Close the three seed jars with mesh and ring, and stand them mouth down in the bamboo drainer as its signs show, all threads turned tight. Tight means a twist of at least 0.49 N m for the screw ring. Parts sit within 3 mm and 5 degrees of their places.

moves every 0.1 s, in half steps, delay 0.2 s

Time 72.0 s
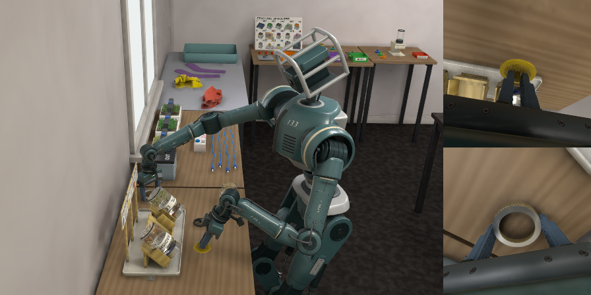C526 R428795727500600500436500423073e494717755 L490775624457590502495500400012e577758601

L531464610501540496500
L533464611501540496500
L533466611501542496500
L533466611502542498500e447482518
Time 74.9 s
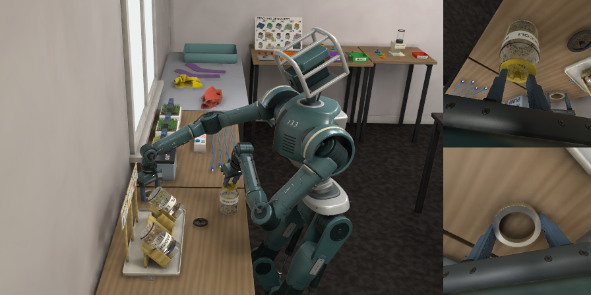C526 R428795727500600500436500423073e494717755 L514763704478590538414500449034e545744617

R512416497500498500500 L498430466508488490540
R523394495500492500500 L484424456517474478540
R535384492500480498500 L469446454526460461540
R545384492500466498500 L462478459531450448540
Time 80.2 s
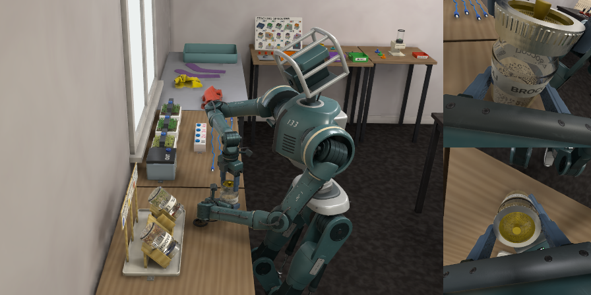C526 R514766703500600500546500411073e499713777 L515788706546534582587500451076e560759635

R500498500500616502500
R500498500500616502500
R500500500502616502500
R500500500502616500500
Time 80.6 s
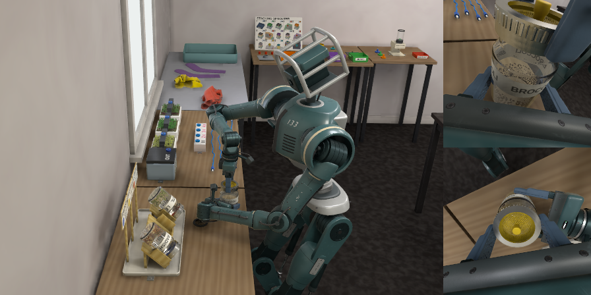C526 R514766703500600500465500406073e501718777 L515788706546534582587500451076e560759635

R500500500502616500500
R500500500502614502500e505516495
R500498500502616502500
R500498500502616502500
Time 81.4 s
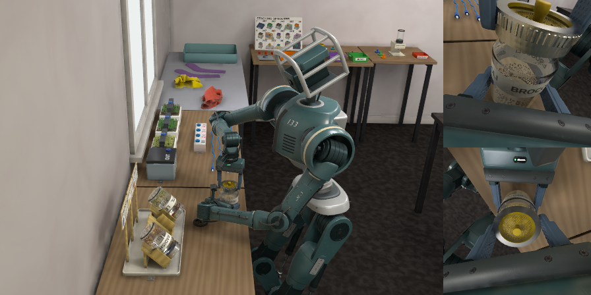C526 R514767703500600499410500543073e503724777 L516788706546533582587500451076e560759635

R500498500502596500500
R500498500502572500515
R500500500502540500500
hold
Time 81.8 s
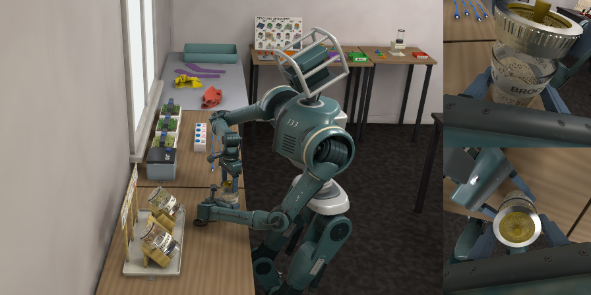C526 R514767703500600499462500593073e504725777 L515788706546533582587500451076e560759635

R500500500500502500500
R500500502500496500500
R500500502500476500500
R500500500500452500500
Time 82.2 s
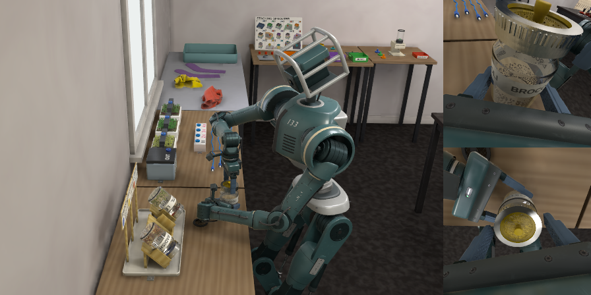C526 R514767703500600500473500596088e504725776 L515788706546534582587500451076e560759635

R500500500500424500500
R500500500500404500500
R500500500500394500500
R500500500500392498500e488472501
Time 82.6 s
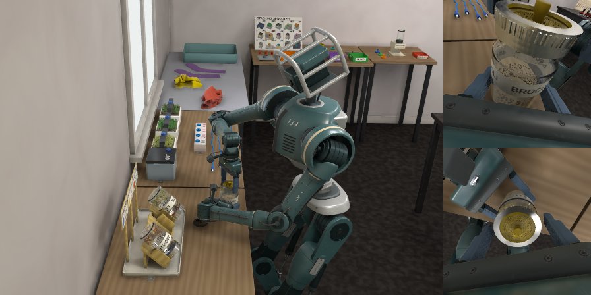C526 R514767703499600500430500571088e503723777 L515788706546534582587500451076e560759635

R500500500500392498500
R500498500500392500500
R500498500500392500500
R500500500500392500500
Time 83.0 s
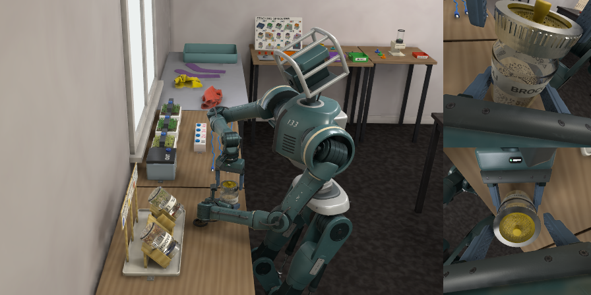C526 R514767703500600500401500511088e500718777 L515788706546534582587500451076e560759635

R500500500500394500500
R500500500500392498500
R500500500500392498500
R500500500500392500500
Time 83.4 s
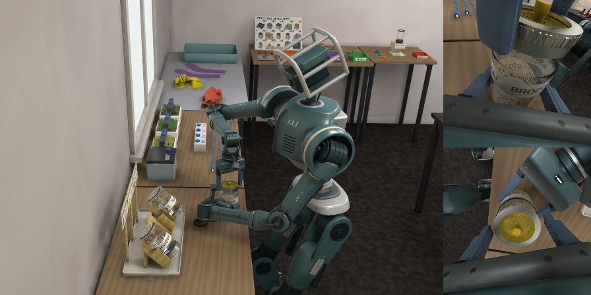C526 R514767703499600500421500438088e499714776 L516788706546534582587500451076e560759635

R500500500500392500500
R500500500500392500500
R500500500500392498500
R500498500500392498500e494478499
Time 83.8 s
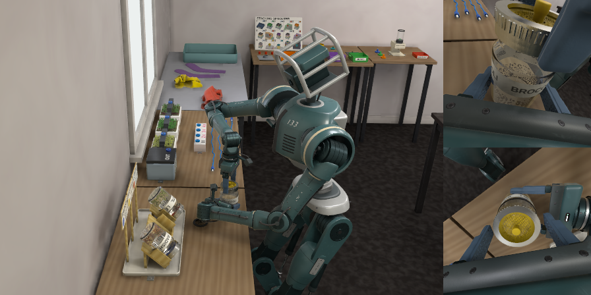C526 R514767703500600500487500401088e498711776 L516788706546534582587500451076e560759635

R498498500500392500500
R500500500500394500500
R500500500500410500500
R500500500500432500500
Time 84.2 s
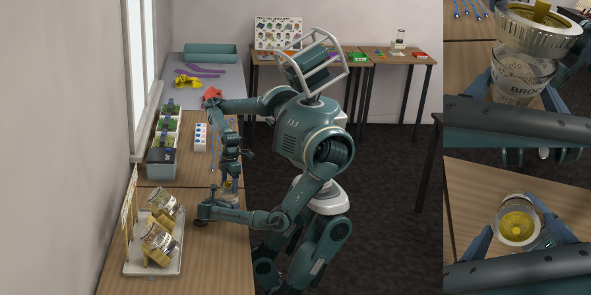C526 R514766703500600500560500420088e497707776 L516788706546534582587500451076e560759635

R500500500500462500500
hold
hold
R500500500500502500474
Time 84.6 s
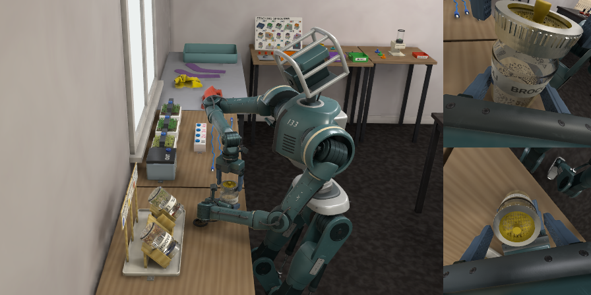C526 R514766703500600500587500451088e496706776 L516788706546534582587500451076e560759635

hold
R500500500500500500500
hold
hold
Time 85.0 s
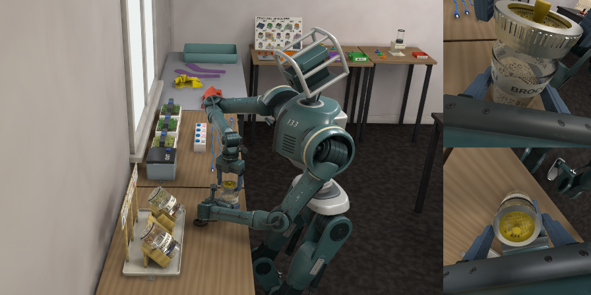C526 R514766703500600500587500451074e496706776 L516788706546534582587500451076e560759635

hold
R500500500500504500500
R500500500500524500500
R500500500500548500500
R500500500500576500500
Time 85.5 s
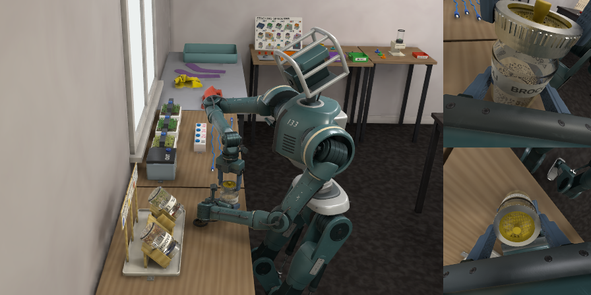C526 R514766703500600500586500449073e496706776 L516788706546534582587500451076e560759635

R500500500500596500500
R500500500500606500500e503508503
R500500500500608500500
R500500500500608502500
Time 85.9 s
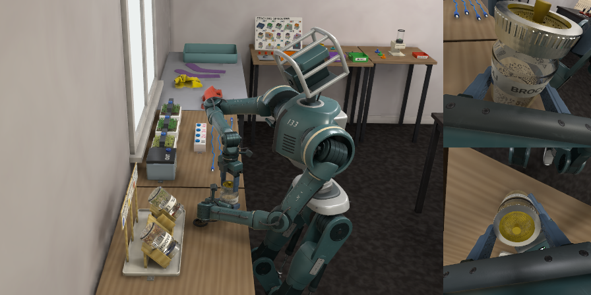C526 R514767703500600500544500410073e497708776 L516788706546534582587500451076e560759635

R500500500500608502500
R500500500500608500500
R500500500502608500500
R500500500502608500500
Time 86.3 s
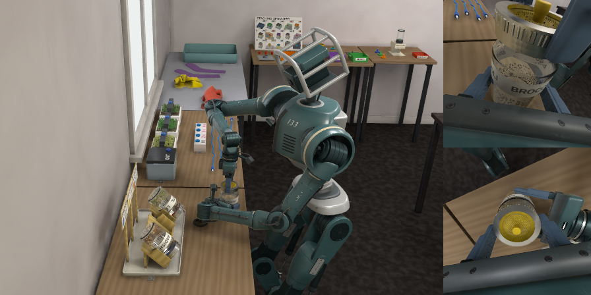C526 R514767703500600499459499409073e499712777 L516788706546534582587500451076e560759635

R500500500502608502500
R500500500502610502500
R500500500502610500500
R500500500502608500500
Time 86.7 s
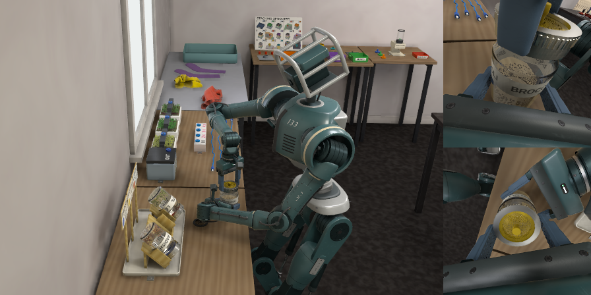C526 R514767703500600500407500464073e500716777 L516788706546533582587500451076e560759635

R500500500502608500500
R500500500502608500500
R500500500502608500500e505514497
R500500500502608500500
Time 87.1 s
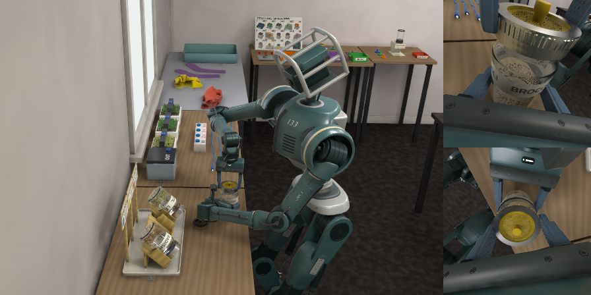C526 R514767703500600500405500530073e502721777 L516788706546533582587500451076e560759635

R500500500502606500500
R500500500502590500500
R500500500502566500500
R500500500502536500500
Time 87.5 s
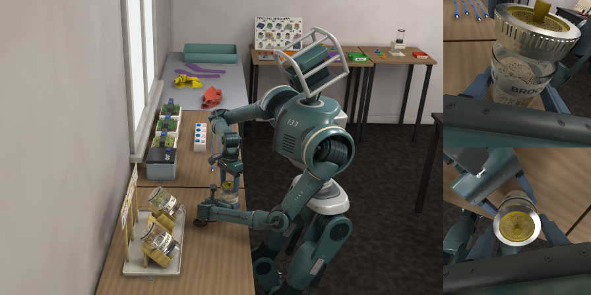C526 R514767703500600500452500588073e504724777 L515788706546533582587500451076e560759635

hold
hold
R498500500500508502500
hold
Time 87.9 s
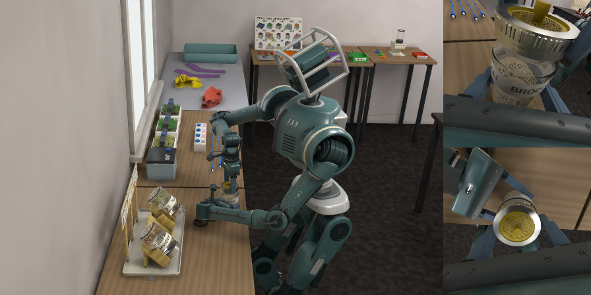C526 R515767703500600500470500595073e504725777 L516788706549533581586500448076e559758635

hold
R498500500502508500515
hold
hold
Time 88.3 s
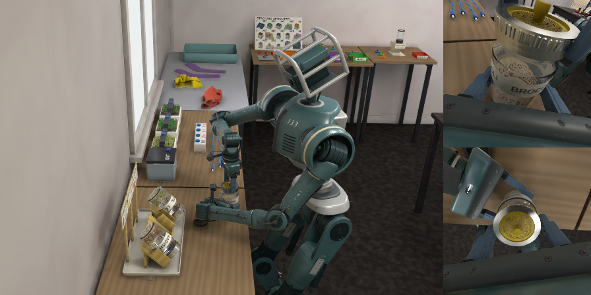C526 R515767703500600499470500595073e504725777 L516788706549533581586500448076e559758635

hold
R500496500
R500476500e489484496
R495448503e476450501
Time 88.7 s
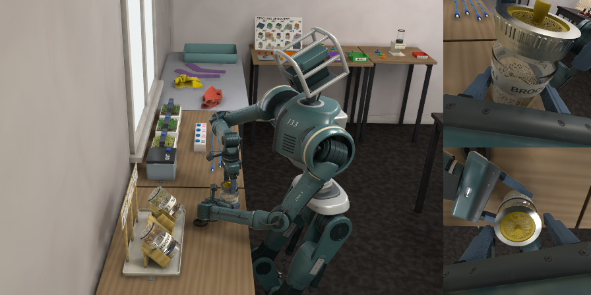C526 R514767703500600500473500596088e504725776 L515788706546534582587500451076e560759635

R482418519e471414519
R465398535e483406535
R449392548e500400555
R443400556e516418560
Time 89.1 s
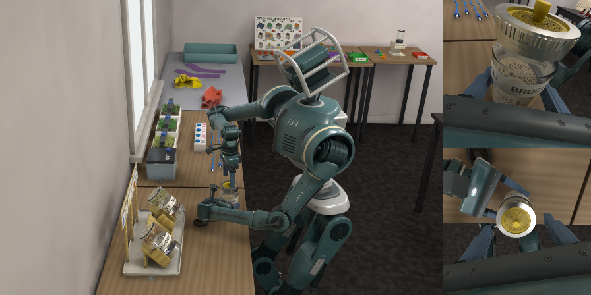C526 R512754706500600500473500596088e499711780 L515788706546534582587500451076e560759635

R451422548e519446547
R465446535
R481472517500500500500
hold
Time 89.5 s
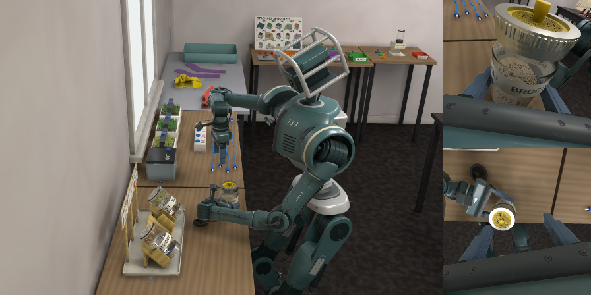C526 R502736716500600500473500596088e503698789 L516788706546534582587500451076e560759635

hold
hold
hold
hold
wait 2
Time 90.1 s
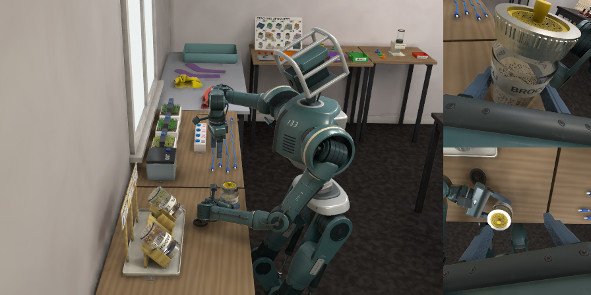C526 R500733717500600500473500596088e503697790 L516788706546534582587500451076e560759635

L500476498
L495450495498500502500
L480420482501498506500
L463410465501496514500
L445428449501492533500
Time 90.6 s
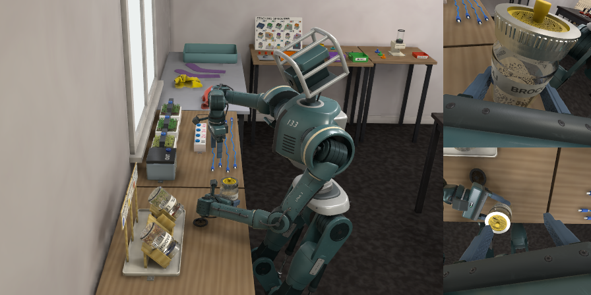C526 R500733717500600500473500596088e503697790 L513776703544536582588502452076e560759633

L434458443501488551500
L434478445500488562500
L438482451495488567500
L442484454491490568500
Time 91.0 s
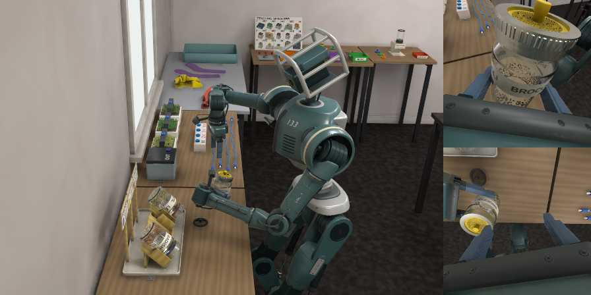C526 R500733717500600500473500596088e503697790 L501768694525547585586530458076e558757625

L444484453487490569500
L447484455482492568500
L444484453478494566500
L444482453476494565500
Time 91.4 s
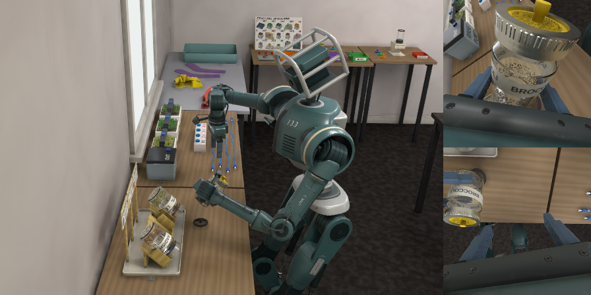C526 R500733717500600500473500596088e503697790 L488765683489560579561567457076e561757617

L444482451471494562500
L446482451467496561500
L445480449462496560500
L447480448459496554500
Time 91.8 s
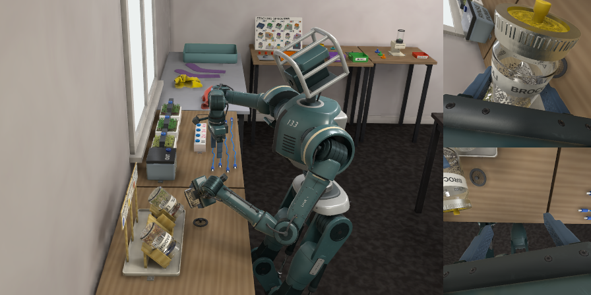C526 R500733717500600500473500596088e503697790 L477761674461564566533577445076e563756610

L447478448454494551500
L447478448452494550500
L449478446449494548500
L449478446446494543500
